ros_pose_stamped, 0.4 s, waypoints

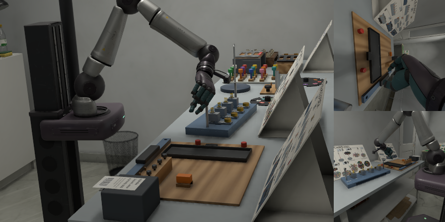R 476 -129 129, -50 -39 -77, 53 -84 9, 18, tips 15 24 124, 15 70 126, 6 43 74, -10 40 66, -21 39 59. Base. Camera 717 -1793 568, -19 95 -25, 98 18 -6
pose: {position: {x: 0.4760, y: -0.1292, z: 0.1289}, orientation: {x: 0.908, y: 0.247, z: -0.313, w: 0.132}}
gripper: {position: 0.0181}
thumb: {thumb_x: 0.0146, thumb_y: 0.0237, thumb_z: 0.1244}
index: {index_x: 0.0150, index_y: 0.0704, index_z: 0.1257}
middle: {middle_x: 0.0065, middle_y: 0.0431, middle_z: 0.0737}
ring: {ring_x: -0.0098, ring_y: 0.0399, ring_z: 0.0661}
little: {little_x: -0.0211, little_y: 0.0394, little_z: 0.0593}
base: {forward: 0.0000, left: 0.0000, turn_left: 0.000}

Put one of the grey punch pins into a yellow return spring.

pose: {position: {x: 0.4410, y: -0.2681, z: 0.1289}, orientation: {x: 0.983, y: -0.044, z: -0.169, w: 0.053}}
gripper: {position: 0.0074}
thumb: {thumb_x: 0.0157, thumb_y: 0.0316, thumb_z: 0.1234}
index: {index_x: 0.0161, index_y: 0.0594, index_z: 0.1238}
middle: {middle_x: 0.0065, middle_y: 0.0431, middle_z: 0.0717}
ring: {ring_x: -0.0098, ring_y: 0.0399, ring_z: 0.0631}
little: {little_x: -0.0211, little_y: 0.0394, little_z: 0.0573}
base: {forward: -0.0001, left: 0.0001, turn_left: 0.001}
